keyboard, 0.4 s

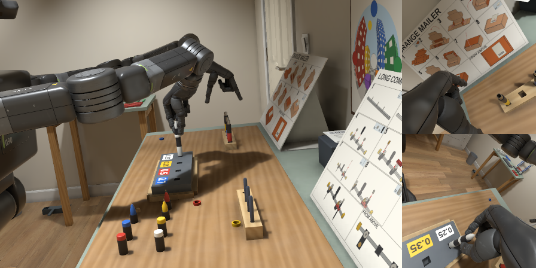R -91 252 1095, 0 100 0, -57 1 82, 5, tips 15 33 125, 15 61 126, 7 43 74, -10 40 66, -22 39 60. L 59 232 1414, 0 100 0, -100 0 0, 71, tips 16 12 123, 16 -104 124, 6 -44 74, -10 -40 66, -22 -39 60. Base. Camera 371, -2 24 97, 100 10 0

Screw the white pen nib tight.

R> d1 s1 e41 x5 thumb 2 10 -4 index 2 -9 -4 middle 0 1 -4 ring 0 0 -4 little 1 0 -4
